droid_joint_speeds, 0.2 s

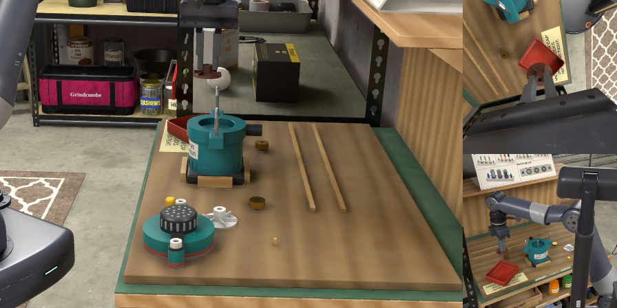R joints -70 32 53 0 95 -53, 231 478 174, 0 -1 -100, -84 -55 1, 18. Torso joints 405. Camera 1040 -715 525, -50 79 -35, 84 54 3

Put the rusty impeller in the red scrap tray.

[-0.05, 0.11, 0.48, 0.00, -0.59, 0.05, 0.93, 0.000]
